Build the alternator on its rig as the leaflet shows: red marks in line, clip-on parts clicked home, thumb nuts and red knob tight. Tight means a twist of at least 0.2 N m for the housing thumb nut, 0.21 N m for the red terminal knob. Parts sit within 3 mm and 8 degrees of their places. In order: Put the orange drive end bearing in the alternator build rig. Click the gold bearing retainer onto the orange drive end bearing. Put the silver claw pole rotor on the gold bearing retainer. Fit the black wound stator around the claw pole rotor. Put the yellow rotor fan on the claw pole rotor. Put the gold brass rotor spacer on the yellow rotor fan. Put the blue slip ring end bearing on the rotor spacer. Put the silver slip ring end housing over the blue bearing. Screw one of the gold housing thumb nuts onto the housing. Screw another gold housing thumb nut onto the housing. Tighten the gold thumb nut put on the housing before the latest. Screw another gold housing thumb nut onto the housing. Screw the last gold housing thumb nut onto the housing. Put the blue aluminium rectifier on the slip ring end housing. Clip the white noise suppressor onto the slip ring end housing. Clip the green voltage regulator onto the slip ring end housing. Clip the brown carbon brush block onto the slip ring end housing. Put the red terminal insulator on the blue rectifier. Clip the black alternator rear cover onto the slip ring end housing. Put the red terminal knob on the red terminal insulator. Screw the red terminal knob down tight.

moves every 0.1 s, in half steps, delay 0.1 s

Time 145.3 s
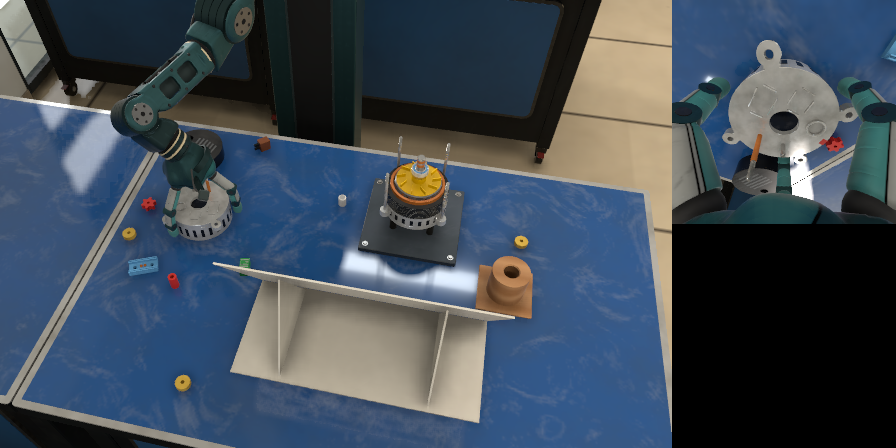C552 R429740450500600500400500507134t500425652i565538653m435538653e447667505

hold
Rt500507501i496498500m504498500
Rt500513501i491495500m509495500
Rt500512500i491495500m510494500
Ri491495500m510494500
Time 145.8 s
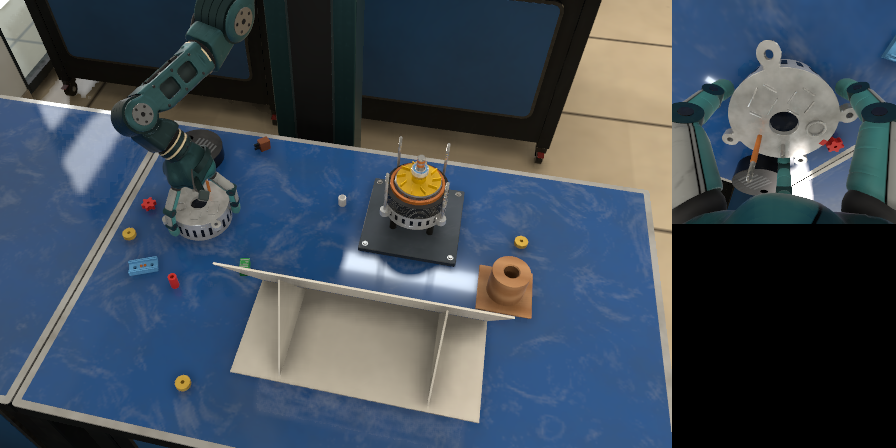C552 R429739450500600500400500507128t500429653i563536653m437536653e447667505

Rt500498501i495497501m505497501
Rt500511502i480488501m519489501
Rt500524500i466480497m533481497
Rt500528499i462478495m537478495
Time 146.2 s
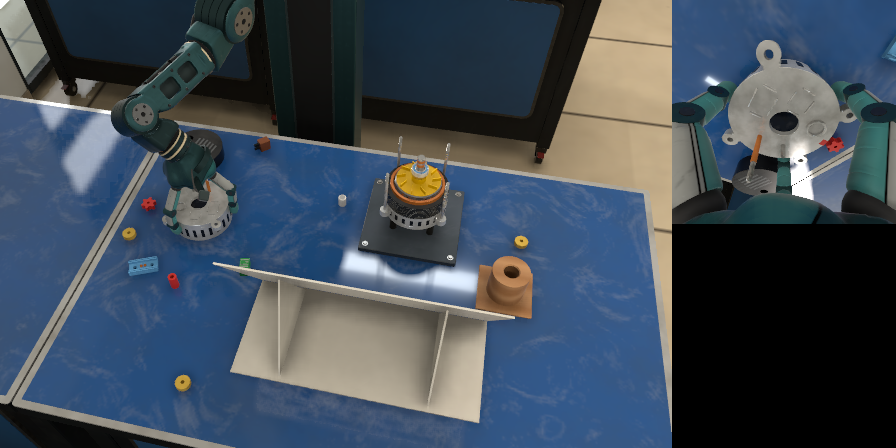C552 R429740450500600500400500507117t500433653i558533653m443533653e447667505

Ri462478495
hold
Ri463477495
Ri463477495
hold
R501486498i463477495m536478495
R501464498497498501500i463477495m536478495
R500448500489494505500i463477495m536478495
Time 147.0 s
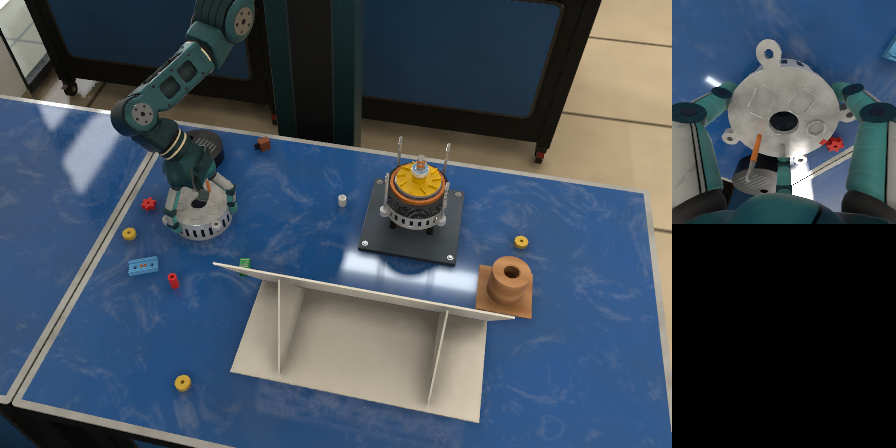C552 R429739450500600500400500507113t500434654i557533653m445532653e447667505

R501444503478488511500i463477495m536478495
R503454507469476518500i463476495m536478495
R503466507463464526500i463476495m535478495
R504478505464454531500i464476495m535478495
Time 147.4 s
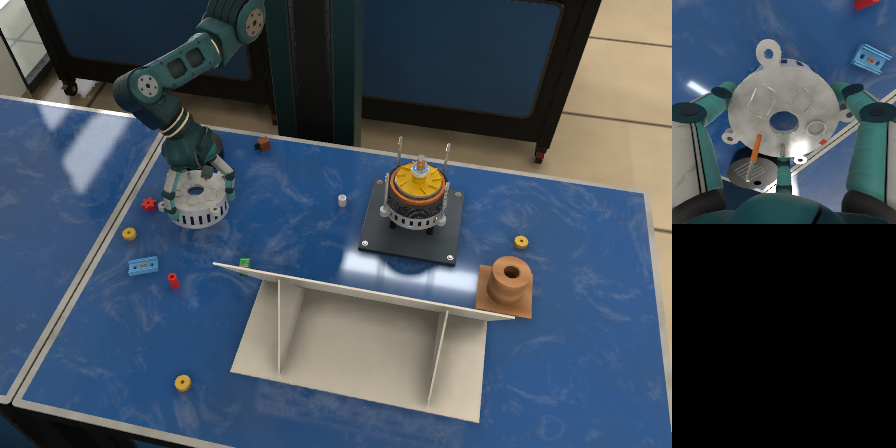C552 R429729450493599485400493497113t500434654i557533653m445532653e452672513

R503482502470448533500i464476495m535478495
R503484502476446535500i464476495m535478495
R503486502481446538500i464476495m535477495
R505488503486444542500i464476495m535477495
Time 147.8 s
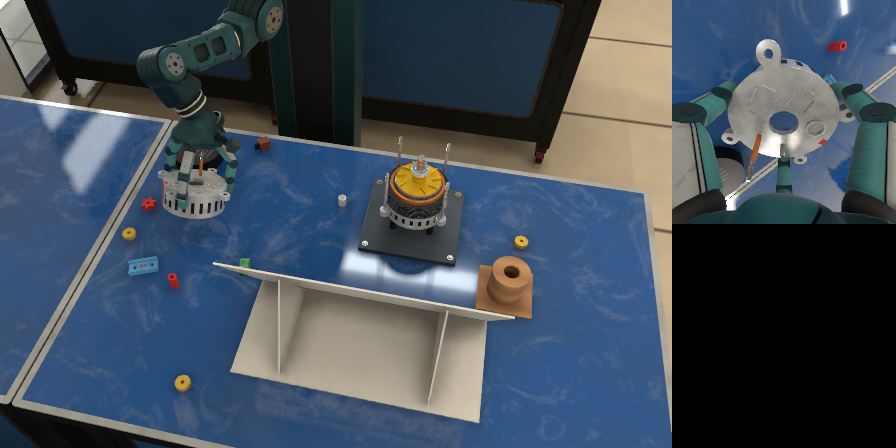C552 R429725450482590462410469470113t500434654i556533653m445532653e460678523

R505488503492444543500i464476495m535477495
R509486501498446542500i464475495m535477495
R510486500502446543500i464475495m535477495
R512486501505446542500i465475495m535477495
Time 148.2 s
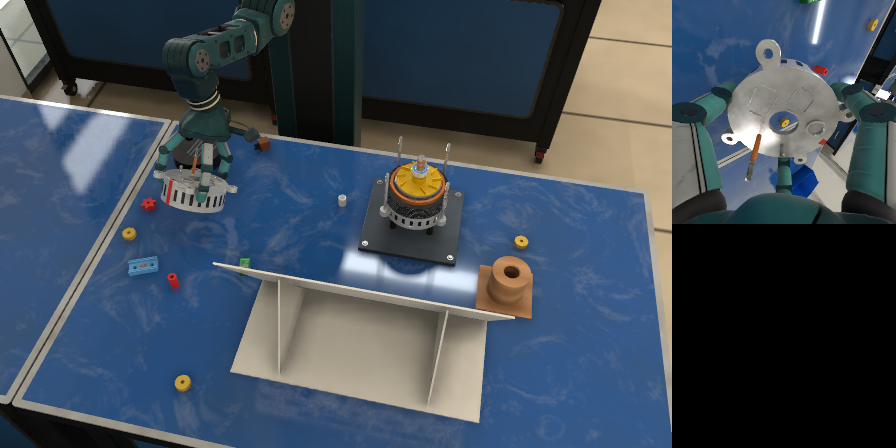C552 R430723450475579444447441440113t500434654i556533653m445532653e465680529

R513484502507446543500i465475495m535477495
R516482501514448541500i465475495m534477495
R519480501521448536500i465474495m534477495
R523478498524446533500i465474495m534477495
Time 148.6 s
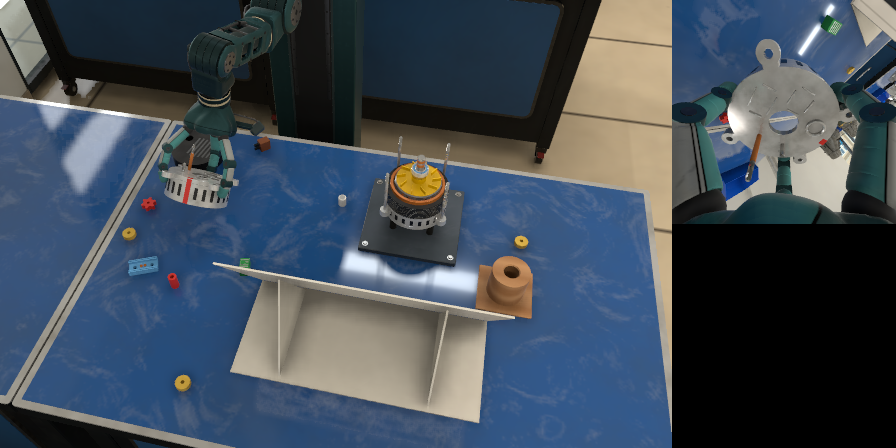C552 R433720450475575439494436423113t500434654i556533653m445532653e469681532

R526480498521446533500i465474495m534476495
R529478500521444533500i465474495m534476495
R533476501523444530500i465474495m534476495
R536474500526444525500i465473495m534476495
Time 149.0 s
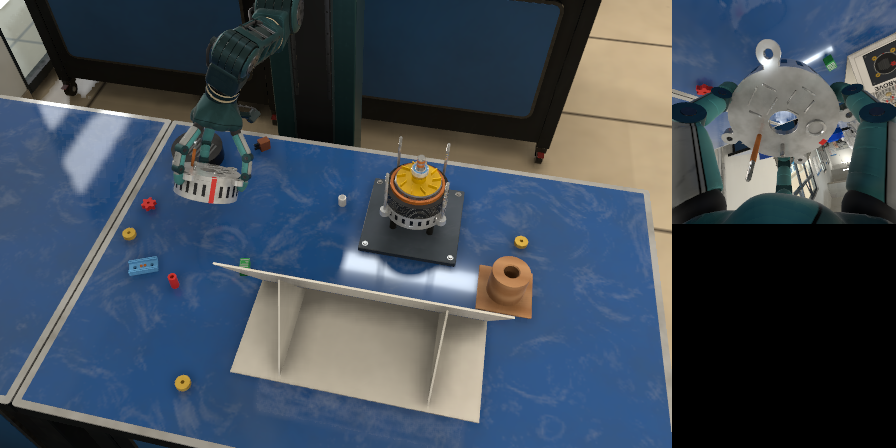C552 R438716449480580443540454421113t500434654i556533653m445532653e470680530

R540472498528442523500i465473495m534476495
R546470497529440522500i465473495m534476495
R548470496529442517500i465473495m534476495
R553468497532442514500i465473495m534476495
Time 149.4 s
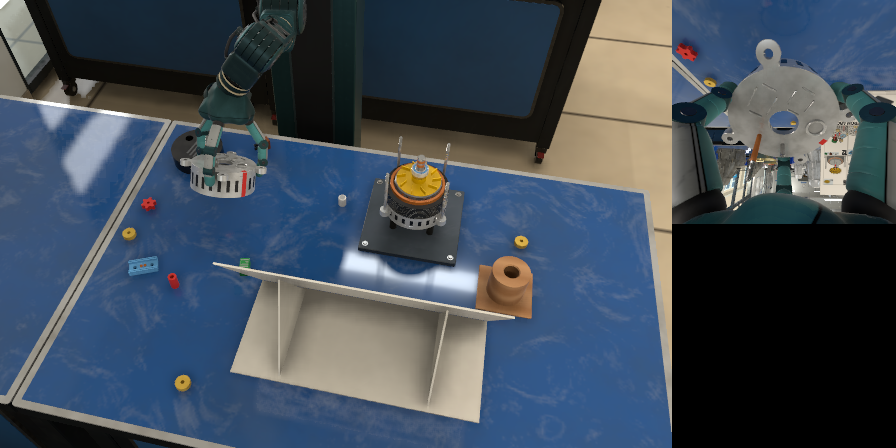C552 R447711449487588453577479440113t500434654i556533653m445532653e472680527

R557468498530440513500i465473495m533476495
R564466498527438511500i466473495m533476495
R569464498525436510500i466473495m533476495
R575460496523434508500i466473495m533476495
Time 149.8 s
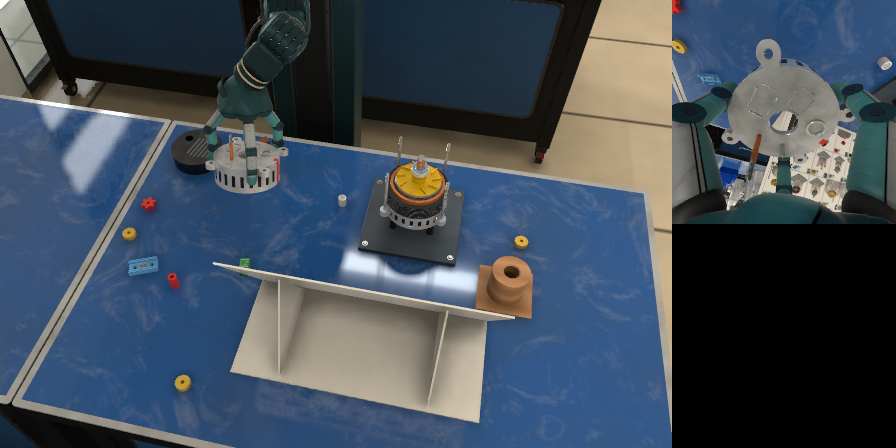C552 R459705448495595470597497477113t500434654i557533653m445532653e475678521

R583458496522434507500t500528498i466473494m533476495
R592456497520434506500i466472494m533476495
R599454497515432506500i466472494m533476495
R604452496515432506500i466472494m533476495
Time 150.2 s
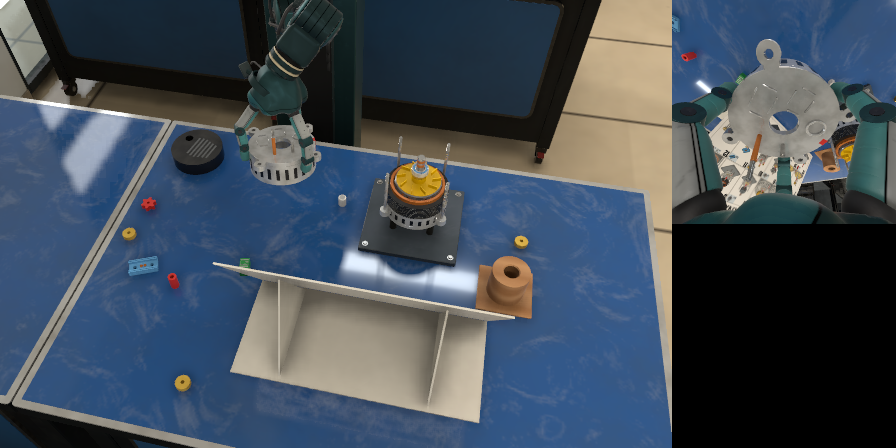C552 R477697448500599486597503525113t500434653i557533653m445532653e481676515

R609450496518434505500i466472494m533476495
R614452495517436504500i466472494m533476495
R619456496511438502500i466472494m532476495
R620462497504438501500i466472494m532476495
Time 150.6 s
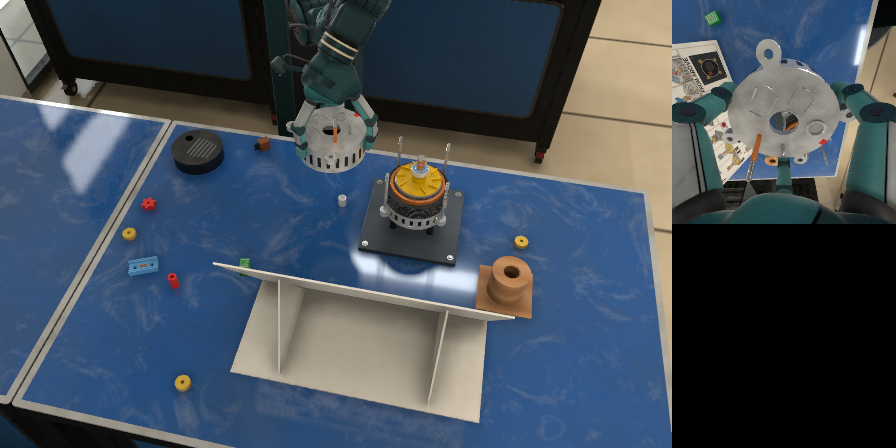C552 R500688447500600498573501568113t500434653i557533653m445532653e491671507

R622472498501440498500i466472495m532476496
R614486500499448497500i466472495m532476496
R599498500499456497500t500529498i466472494m532476495
R573518499498468499500i466472494m532476495
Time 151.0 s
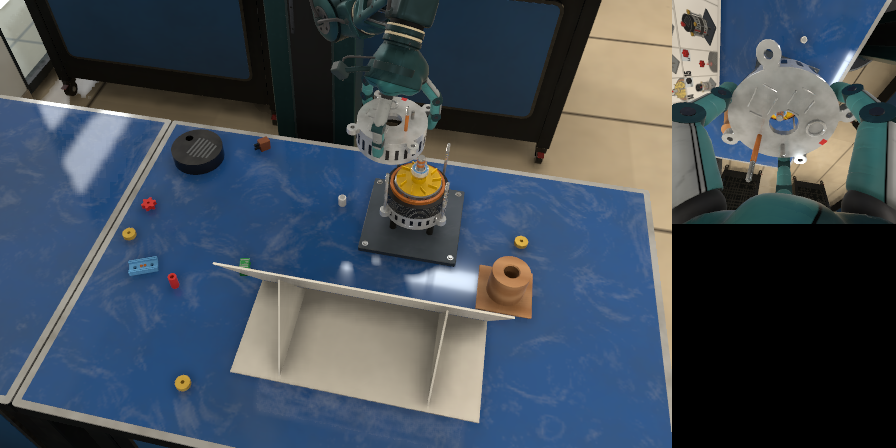C552 R522683446499600501542500591113t500434653i557533653m445532653e502666504

R544544499498482499500i466472495m532476496
R520564499499492497500i466472495m532476496
R503572499i466472495m532476496
R497566501i467472494m532476495
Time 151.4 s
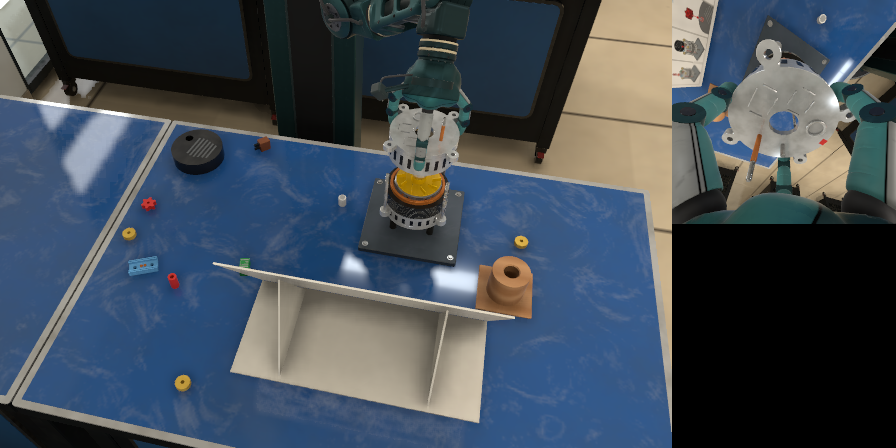C552 R537691445499600501522500598113t500435653i557533653m445532653e505666507

R496550502i467471494m532476495
R497528501i467471495m531476496
R497510501i467471495m531476496
Ri467471495m531476496
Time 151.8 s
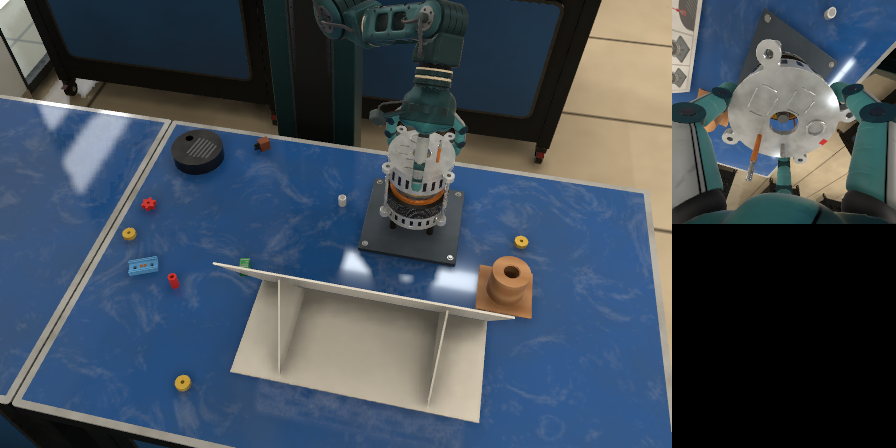C552 R537703445500600501522499598113t500435653i557533653m445532653e502669510

Ri467471495m531476496
Ri467471495m531476496
Ri467471495m531476496
Ri467471495m531476496
R502498501i467471495m531476496
R502500501t500530498i467471495m531476496
R502500501i467471495m531476496
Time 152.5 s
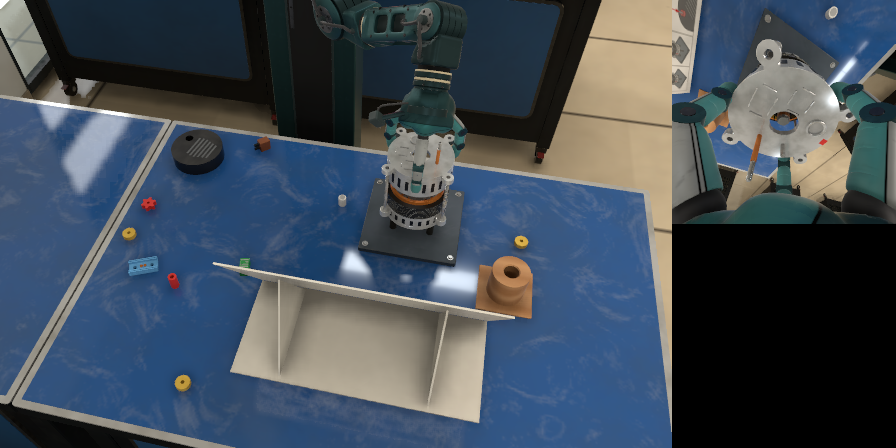C552 R536703445500600500522500598113t500435653i557533653m445532653e502669510

R500500500i467471495m530476496
R499502502t500529499i467471495m530476496
R499504502i467471495m530476496
R499504502t500529498i467471495m530476496
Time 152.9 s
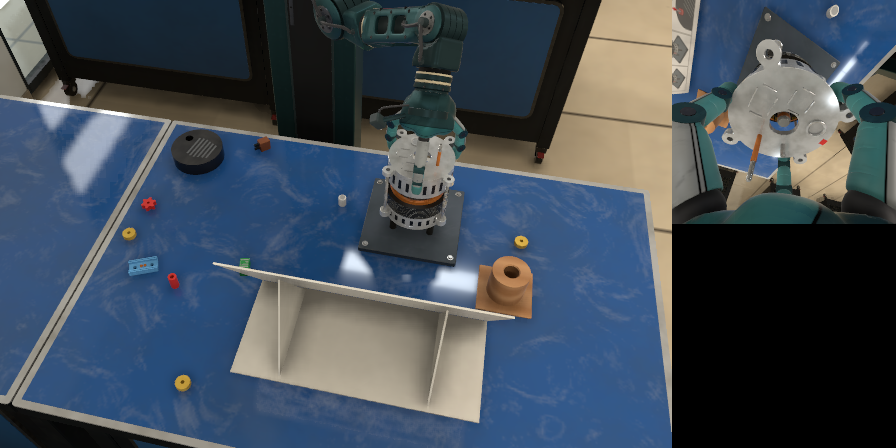C552 R537704445500600500522500598113t500435653i557533653m444532653e502669511

R500502500t500530498i467471495m530476496
R500500500i467470495m530476496
Ri467470495m530476496
Rt500529498i467470495m530476496
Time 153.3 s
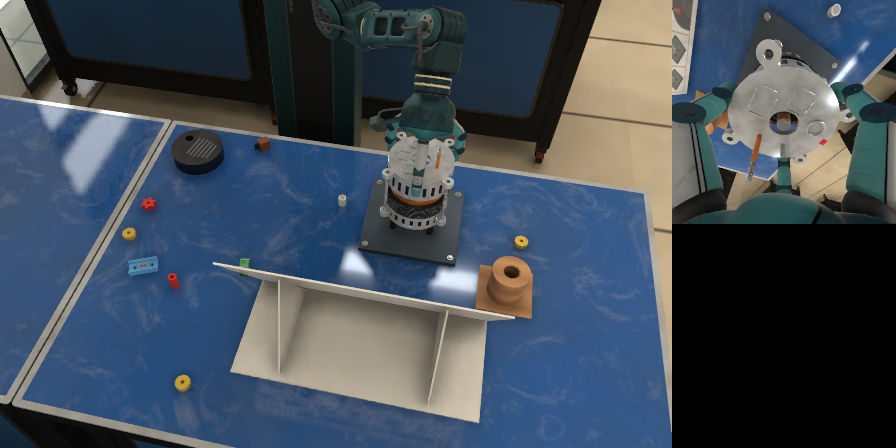C552 R537706445500600500522500598113t500435653i557533653m444532653e501670511

Ri468470495m530476496
R499498502i468470495m530476496
R499504502t500530498i468470495m529476496
R499514502i468470495m529476496
R499518502i468470495m529476496
R499518502t500529498i468470494m529476496
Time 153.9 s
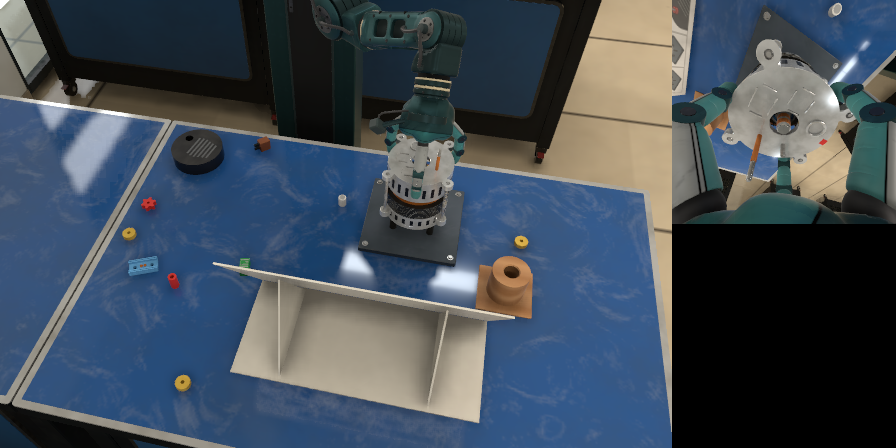C552 R537707445500600500522500598113t500435653i557533653m444532653e501670511

R500512500i468470494m529476496
R500506500i468470495m529476496
Rt500530498i468470495m529476496
Ri468470495m529476496
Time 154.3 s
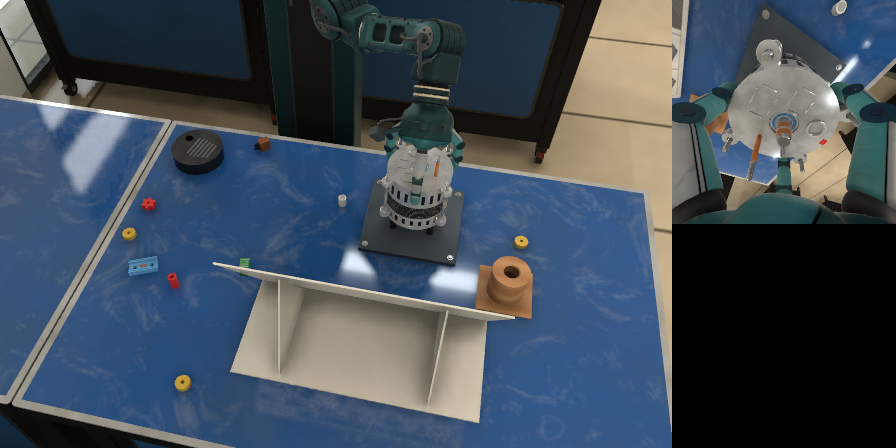C552 R537711445500600500522500598113t500435653i557533653m444532653e501670512

R499498502500498500500t500529498i468470494m529476496
Ri468470494m529475496
Ri468470494m528475496
R500500500t500522500i473481498m523483499
Rt500507501i492492501m507494501
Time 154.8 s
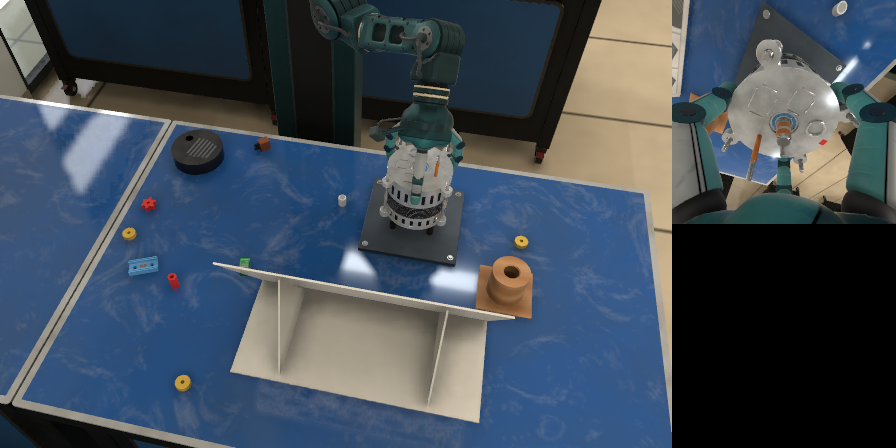C552 R537711445500600500521500598113t500435653i557533653m444532653e500671512

Rt500499500i501500500m499500500
Rt500499500
Rt500499500i501501500m499501500
Rt500498500i501501500m498501500
Rt500494499i504502500m495503500
Rt500495499i505503500
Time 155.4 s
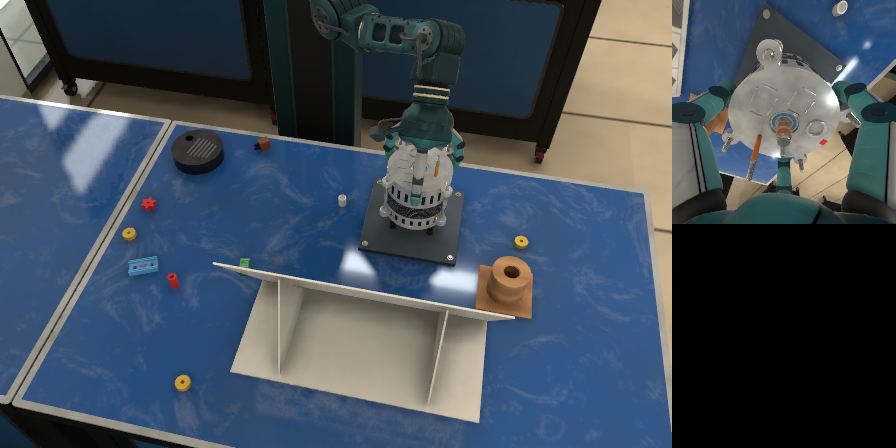C552 R537711445500600500521500598119t500432653i559534653m442533653e501670512

Rt500498500i503502500
Ri500500499
Rt500501500
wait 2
R499474502
